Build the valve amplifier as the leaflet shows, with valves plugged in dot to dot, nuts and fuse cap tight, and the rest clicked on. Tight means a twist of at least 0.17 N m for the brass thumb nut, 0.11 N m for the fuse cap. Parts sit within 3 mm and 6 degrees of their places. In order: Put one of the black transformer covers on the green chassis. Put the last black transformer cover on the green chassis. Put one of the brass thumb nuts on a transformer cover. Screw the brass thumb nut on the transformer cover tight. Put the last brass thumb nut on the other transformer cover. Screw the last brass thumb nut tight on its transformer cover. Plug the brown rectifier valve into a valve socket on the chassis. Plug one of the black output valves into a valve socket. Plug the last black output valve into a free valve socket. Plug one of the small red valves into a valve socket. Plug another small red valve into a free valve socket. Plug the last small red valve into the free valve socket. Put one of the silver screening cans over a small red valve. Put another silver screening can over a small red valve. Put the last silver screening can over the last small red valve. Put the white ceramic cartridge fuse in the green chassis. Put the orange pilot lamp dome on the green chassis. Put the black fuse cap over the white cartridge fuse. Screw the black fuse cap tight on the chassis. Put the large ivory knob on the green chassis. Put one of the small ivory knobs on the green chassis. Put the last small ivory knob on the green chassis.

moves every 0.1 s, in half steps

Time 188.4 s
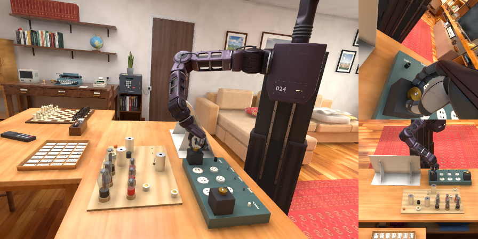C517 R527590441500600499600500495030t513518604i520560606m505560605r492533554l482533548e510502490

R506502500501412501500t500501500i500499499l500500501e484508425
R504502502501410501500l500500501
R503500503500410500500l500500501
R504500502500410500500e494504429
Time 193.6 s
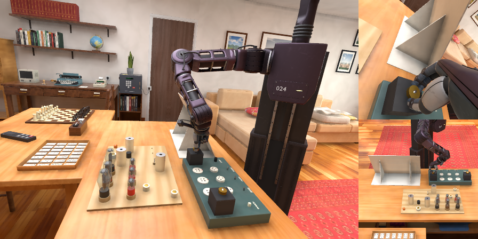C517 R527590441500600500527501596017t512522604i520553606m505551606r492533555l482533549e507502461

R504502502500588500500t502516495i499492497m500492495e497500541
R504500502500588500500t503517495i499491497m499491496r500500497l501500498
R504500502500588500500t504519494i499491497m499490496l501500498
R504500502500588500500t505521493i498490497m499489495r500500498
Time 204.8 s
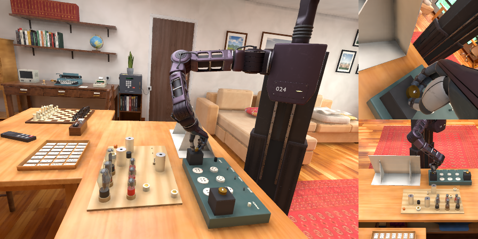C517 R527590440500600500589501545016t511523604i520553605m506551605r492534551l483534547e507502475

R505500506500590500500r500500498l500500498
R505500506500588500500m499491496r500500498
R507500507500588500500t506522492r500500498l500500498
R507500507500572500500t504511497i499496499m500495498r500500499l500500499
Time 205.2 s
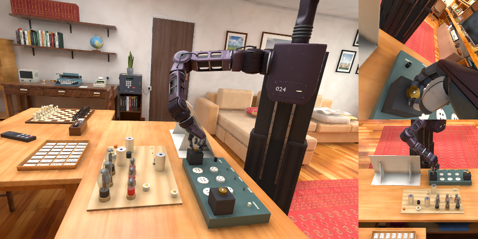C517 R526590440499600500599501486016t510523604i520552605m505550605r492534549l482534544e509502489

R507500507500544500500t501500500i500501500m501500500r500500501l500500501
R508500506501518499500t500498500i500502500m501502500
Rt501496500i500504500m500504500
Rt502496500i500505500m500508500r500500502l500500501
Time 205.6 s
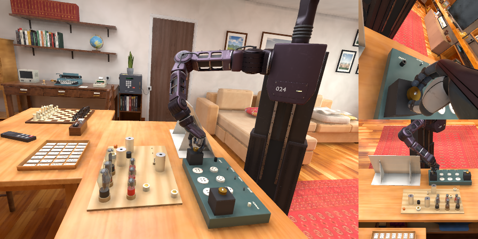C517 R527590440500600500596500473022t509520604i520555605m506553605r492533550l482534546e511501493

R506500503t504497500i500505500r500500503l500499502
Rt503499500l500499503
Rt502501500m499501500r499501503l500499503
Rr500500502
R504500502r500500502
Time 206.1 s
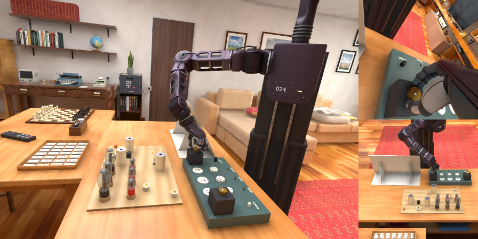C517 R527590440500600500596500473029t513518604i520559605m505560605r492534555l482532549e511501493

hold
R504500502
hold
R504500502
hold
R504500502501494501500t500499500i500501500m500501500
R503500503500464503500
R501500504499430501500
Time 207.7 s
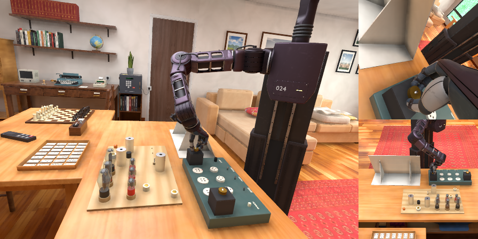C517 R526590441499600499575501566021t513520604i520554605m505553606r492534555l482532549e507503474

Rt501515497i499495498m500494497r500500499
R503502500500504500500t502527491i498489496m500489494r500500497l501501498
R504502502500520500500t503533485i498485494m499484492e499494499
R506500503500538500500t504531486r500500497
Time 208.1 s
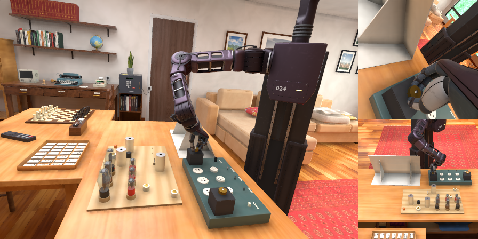C517 R526590440500600499577501564016t512523604i520553605m505552605r492534553l482533548e507503474

R504500504500548500500t504531486i497484494m499484492l500500498
R504500504500550500500m501485493r500500498
R506500503501550501500t505531486r500500498l500500498
R506500503501550501500
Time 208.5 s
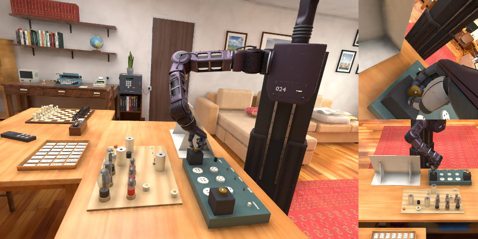C517 R526590440499600499594501533016t512524604i519552605m506552605r492534550l482533546e508502480

R504500504500550500500r500500498l500501498
R503500506500548500500
R503500506500532500500
Rm497484492r500501499l500501499
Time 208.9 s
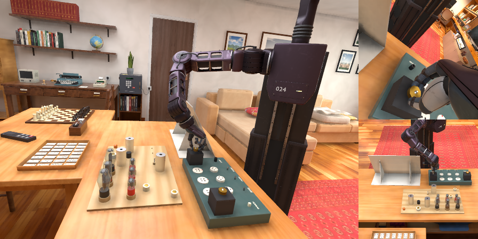C517 R526590440500600500600500503016t511524604i519552605m507552605r492534549l482534544e509502487

hold
hold
hold
R504500504501494501500t504517495i500491498m501492497
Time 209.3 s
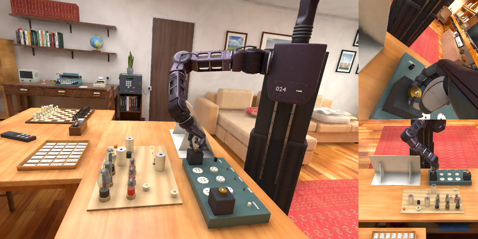C517 R526590441500600499600500502015t511524604i519553605m503551605r492534548l482535543e509502487

R505500506501490501500t499500500i501500500m501500500
R505500506500490500500t500498500i500502500m500502500
Rt500497500i499504500m500504500
Rt501494500i499508500m500508500r500500502l500500501
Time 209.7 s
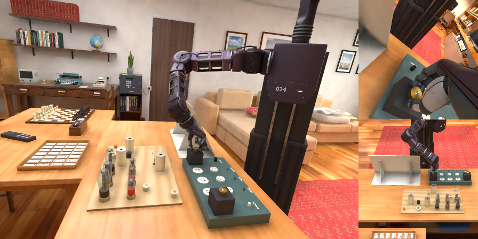C517 R526590441500600499600500507022t511521604i519555605m503554606r492534548l482535543e509502487

R504502502501494501500i500505500m501509500r500498503l501498503
R504500499501468501500t501497500i501503500m502505500r500499504l500499503
R504500499500436500500t501507500i501495500m502495500r499500506l500498506
R504500499500412500500t501507500i501495500m501495500l500499504e489504428
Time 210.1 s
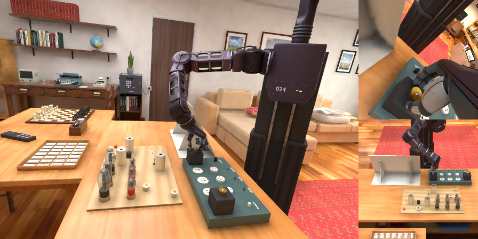C517 R526590441500600499596500528029t512518605i520559605m505560606r492533553l482533547e508503482

R503502500500410500500t501506500i500495500m500494500
R503500500501438501500t500501500i500495500m500494500
Ri500495500m500494500
Ri500494500m500499500
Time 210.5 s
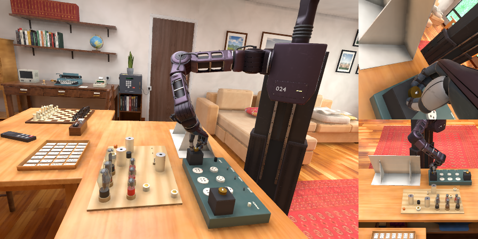C517 R526590441500600500576500566020t514521605i520553606m505554606r491534555l482533550e507503474

Rt499507498i500497499m500496498
Rt501521494i499492497m500491496r500500498l500500499
R503500500500502500500t502532487i497487494m499485493l501500498
R504500502500518500500t503533484i497485493m499483491r500500497
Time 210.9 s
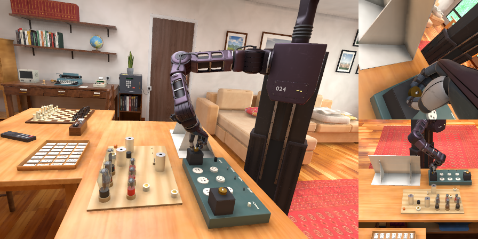C517 R526590441500600500576500565016t514524604i520551605m505553606r491534554l482533549e507503473

R507500502499538501500t502533485i497483493m500482491l501500498
R507500502499548501500t502532485r500500498l501500498
R506500503500550500500r500500498l500500498
R503500503500550500500i497485494r500500498l500500498
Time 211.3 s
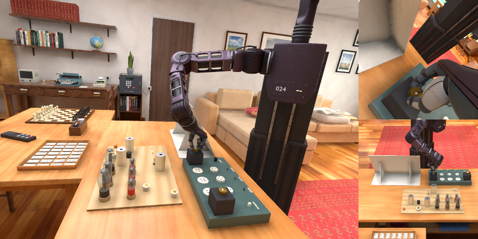C517 R526590441500600499589501545015t513523605i520550605m509552605r492533552l483533547e508503479

R504500502500550500500
R506500500500550500500t507533484i497487494m495481490r500500498l500501498
R506500500500546500500
R506500500501532501500t510533484r500501498
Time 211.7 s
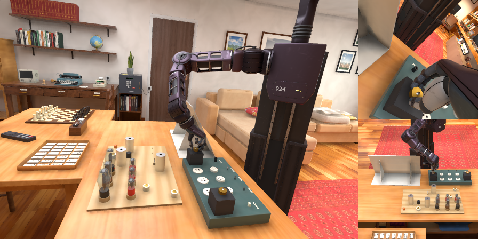C517 R526590441500600500600500508015t510524604i519549605m506553606r492533549l482534544e509503487

hold
hold
hold
hold
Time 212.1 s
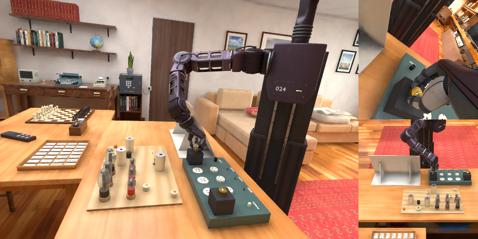C517 R526590441500600500600500502015t513524604i519550605m505553606r492534548l482534544e509502488

R504500502500494500500t503517494i499492497m499490496
R504500502500488500500t499500500i500499500m500499500e495498480
Rt500498500i500502500m500502500
Rt500497500i500504500m501504500
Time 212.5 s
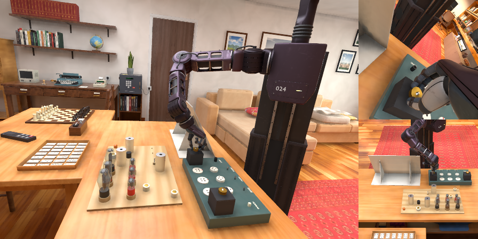C517 R526590441500600500600500507019t513522605i519552605m505554606r492534548l482534544e509502486

R504500502t500493500i500509500m500508500r500500502l500500501
R504500502500494500500i500509500m500507500r500500503l500499503
R504500502500466500500t500497500i500506500m500504499r500499503
R504500502500436500500t500507500i501496500m500494499r500500506l500499505
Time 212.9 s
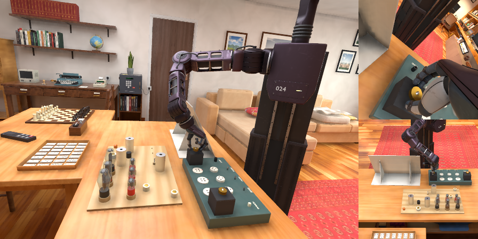C517 R526590441500600500599500516033t513516605i519561605m505562606r492534551l482533546e508502485

R504500499501414501500t500507500i501496500m500494500
R504500499501410501500t500506500i500495500m500495500e492504428
R504500499501440501500t499500500i500495500m500495500
R504500502500474500500i500495500m500495500
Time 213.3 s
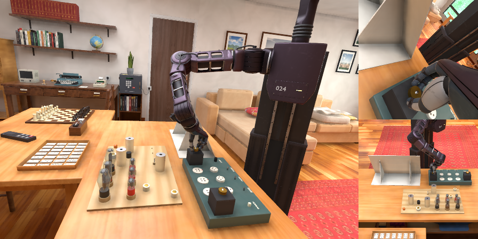C517 R526590441500600500577500564021t513522605i520555605m506555605r492534556l482533550e507503474

Ri500495500m500500499
Rt500508498i499497499m500497498
Rt502522493i498493497m499491496r500500498l501501498
R504500499501504501500t504531488i498489495m499486494
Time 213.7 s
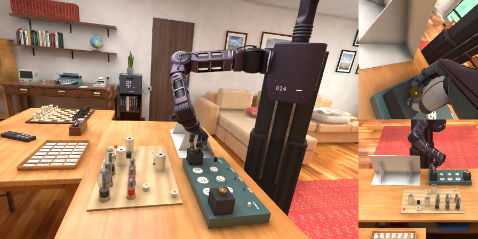C517 R526590441500600499575500566017t512523604i520552605m505554605r492534555l482533549e507503473

R506500500501520501500t504528488i498488495r500500497
R506500503499538501500t503527489m499486494l500500498
R506500503499548501500t504530487i498486495m499484493r500500498
R506500503500550500500t504531485i498486494m499483492r500500498l500500498
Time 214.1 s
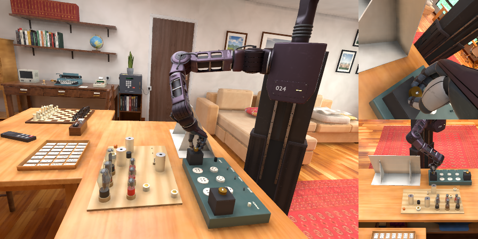C517 R526590441499600499587501549015t512524604i520551605m504554605r492534552l482533547e507503478

R507500502500550500500r500500498l500500498
R507500502500550500500r500500498
R508500503500552500500r500500498l500501498
R507498502500548500500
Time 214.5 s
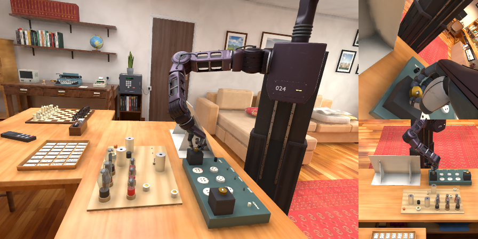C517 R526590441500600500599500516014t509525604i520550604m502552604r492534550l482534545e509502485

R507498502500530500500t509531486i497487495r500501498l500501498
R507498502500512500500
hold
hold
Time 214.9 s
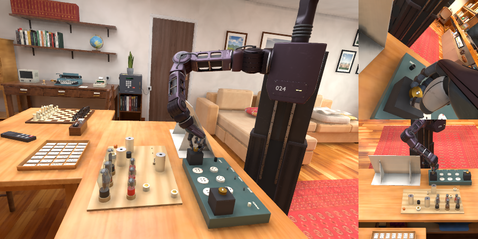C517 R526590441500600500600500502014t509525604i520550604m502552604r492535548l482535543e509502488

R507500502500494500500t505517495i498493498m502491497
R507500502501490501500t499500500i500499500m500499500
R506500500501492501500t500498500i500502500m499502500
R504500502t500497500i500504500m499504500
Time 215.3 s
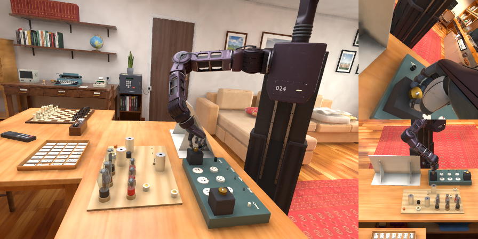C517 R526590441499600500600501507018t508522604i520551605m501553605r492535548l482535543e509502487

R504500502500498500500t502494500i500509500m500508500r500500502l500500501
R504500502500494500500t503494500i500510500m502506500l500499503
R504500502500466500500t503497500i500506500m503503500r500499505l501498503e493504463
R504500502500436500500t503507500i500497500m504496500r500499506l501498506
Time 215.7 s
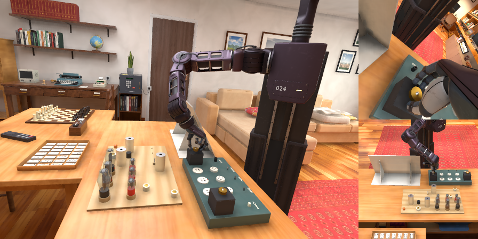C517 R526590441500600500599500515032t511516604i520561605m503560605r492534551l482534545e509502485

R504500499499412501500t502507500i500496500m502496500
R504500499501410501500i500496500m501496500l500500503e492506428
R504500502501438501500t500499500i500496500m500496500
R504500502m500496500
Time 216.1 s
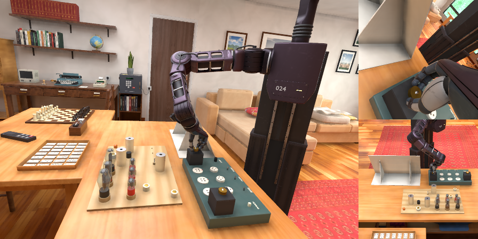C517 R526590441500600499579501562022t514521605i520556605m505556605r492534555l482532550e507503474

Ri500496500m500495500
Ri500496500m500501500
Ri500496500
R503502500500502500500t500502500i499500500m500499500
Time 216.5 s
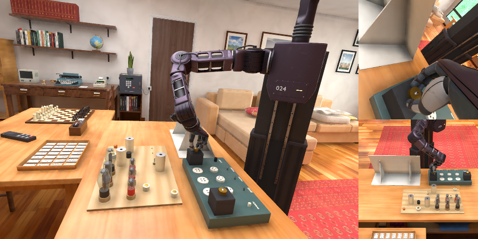C517 R526590441500600499575501566021t513519604i521552605m505554605r492534555l482533550e507503474

R504502502500518500500t501514497i498495498m500492498r500500499l500500499
R504500502500538500500t502524492i498490496m499487495r500500497l500500498
R503500503500548500500t502520494m499490496l501500498
R504500502500550500500t503523492i498490496m500489494r500500498l501500498
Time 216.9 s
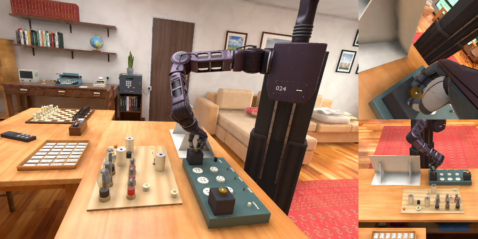C517 R526590441500600500587500549017t511523604i520551604m505553605r492534553l482533548e507503478

R506500500500550503500m500488495r500500498l501500498
R506500500501550501500t505525491i498490496m499486493r500500498l500500498
R506500500500550500500t507527489i498489496m499484492r500500498l500500498
R506500500500548500500t509530487i498488496m499482491r500500498l500500498
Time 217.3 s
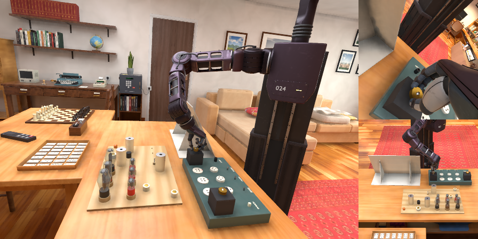C517 R526590441500600500598500521015t508523604i519549604m505553605r492534551l483533546e509503485

R506500500499532501500r500500498
Rt510530487l500501499
Rt511530487r499501498l500501499
hold
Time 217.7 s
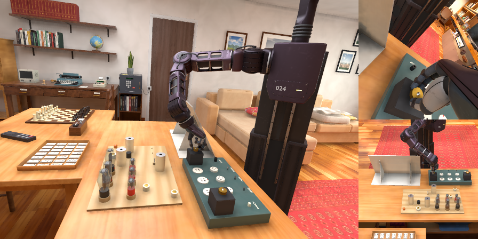C517 R526590442499600500600501503015t508524604i519548604m505553605r492534548l482533544e509502488

hold
R503500497500496500500t505516495i499495498m500490496
R504500496500490500500t499500500i500499500m500499500r500500501
Rt499498500i500502500m500502500
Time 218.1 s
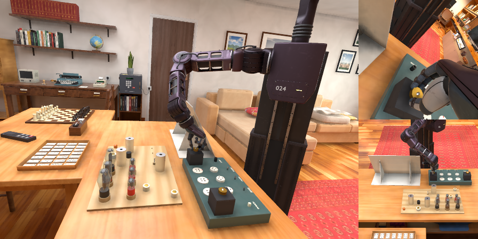C517 R526590442500600500600500504016t509523604i519549604m505554605r491534548l482534544e509502487

Rt499496500i500504500m499504500
Rt501494500i500509500m500507500r500500502l500500501
R504500502500492500500t502495500i500510500m500506500
R504500502500466500500t503498500i500509500m500503499r500501504l500499504e493504463
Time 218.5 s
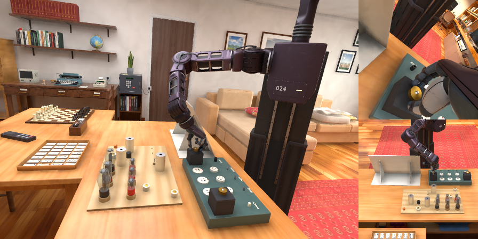C517 R526590441500600499600500508030t510517604i520558605m505561606r492534550l482534545e509502486

R504500502501436501500t503507501i500498501m500494500r500500506l500499506
R504500499501412501500t502506501i500497501m500495500
R506500500501410501500t501506500i500495500m501495500e492506428
R504500502500438500500t500501500i500493500m500494500
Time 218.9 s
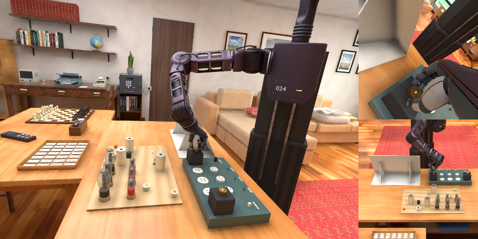C517 R526590441500600499586500550024t512521605i520558606m505556605r492534555l482533550e507503476

hold
Rm500499500
Rt501514496i499495498m500495497r500500499l501500499
Rt503527490i498490496m500490495r500500497l501500498
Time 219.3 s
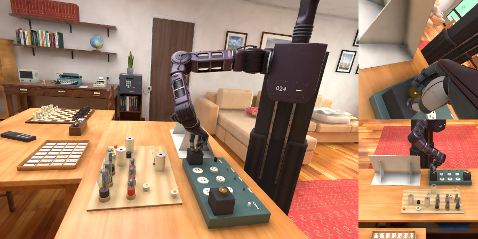C517 R526590441500600499575500566019t512522605i520553606m505553605r492534556l482533550e507503474

R504502502501502501500t505535484i498485493m499485492
R506500503501518501500t503526490i498488495m500488494r500500498l501500498
R506500503500538500500t503523491i498489496m500490495r500500498l501500498
R506500503500548500500t504526490i497489496m500489495r500500498
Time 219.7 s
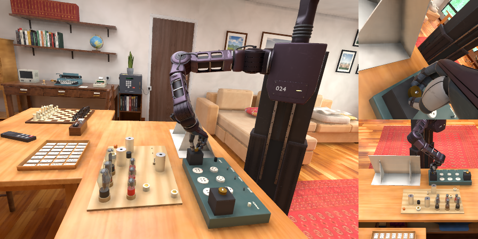C517 R526590441500600500583500556016t511524604i520553605m505553605r492534552l483533548e507503476

R506500503500550500500t505523492i498490497m499490496r500500498l500500498
R506500503500550500500t507525490i498489496m500489495r500500498l500500498
R506500503500552500500t510528488i498488495m500487494r500500498l500500498
R506500503500552500500t511530486i498487495m499485493r500500498
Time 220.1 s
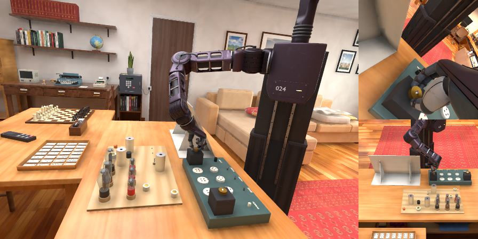C517 R526590441500600500597500525015t506525604i520551604m506553605r492534550l483533545e508503483

R506498503500548500500t514532485m499484492r500501498l500501499
R506498503499530501500i497488495m499483492l500501499
Rt516531485
Rt518531485r500501499l500501499
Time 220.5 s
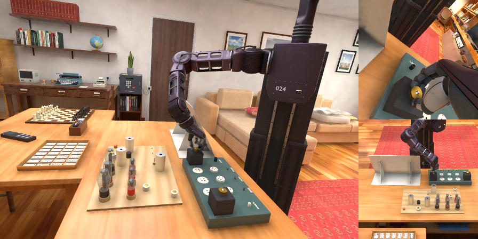C517 R526590441500600499600500503014t504526603i520550604m505554605r492535548l482534544e509502488

hold
R506498500501502501500
Rt519532485i497487495r499501499l500501499
hold
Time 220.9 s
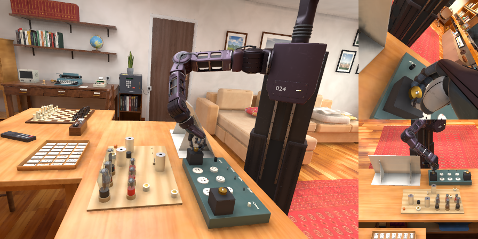C517 R526590441499600500600501503015t506525603i520551605m504553605r492536547l482535543e509502488

hold
R506500503500496500500t510518494i499492497m500491496
R504500504500490500500t499500500i500499500m500500501r501500500
Rt499498500i500502500m500502500
